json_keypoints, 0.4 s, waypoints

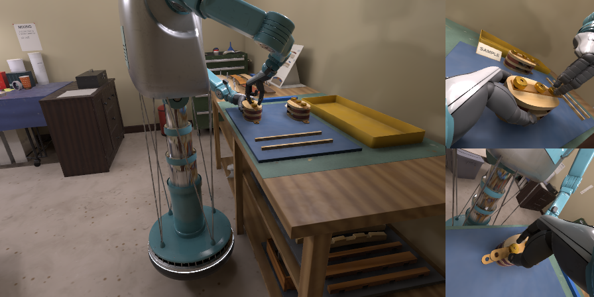R 323 -135 959, 0 0 -100, -47 88 0, 17, tips 15 25 124, 15 69 125, 6 44 74. L 340 -62 901, -25 -92 -31, -97 24 7, 70, tips 16 -4 125, 22 -90 125, 5 -88 125. Base. Camera -218 -1164 1266, 32 85 -41, 93 -37 -5
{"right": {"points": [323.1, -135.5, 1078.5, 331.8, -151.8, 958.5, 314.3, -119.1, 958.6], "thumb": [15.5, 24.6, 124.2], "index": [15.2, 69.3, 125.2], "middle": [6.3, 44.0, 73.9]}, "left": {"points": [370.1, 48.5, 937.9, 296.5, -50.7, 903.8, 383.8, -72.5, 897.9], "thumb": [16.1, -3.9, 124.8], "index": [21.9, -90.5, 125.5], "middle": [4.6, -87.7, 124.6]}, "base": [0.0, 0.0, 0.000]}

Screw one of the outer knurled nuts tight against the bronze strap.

{"right": {"points": [324.1, -132.6, 1078.9, 342.7, -135.8, 959.0, 306.6, -129.6, 958.8], "thumb": [16.0, 25.5, 124.2], "index": [15.1, 69.2, 125.2], "middle": [6.3, 44.1, 74.2]}, "left": {"points": [370.6, 48.7, 936.5, 304.2, -52.4, 902.2, 376.4, -70.4, 896.7], "thumb": [18.6, -25.9, 123.8], "index": [21.6, -73.5, 125.4], "middle": [2.6, -83.3, 124.6]}, "base": [0.3, -0.2, -0.001]}
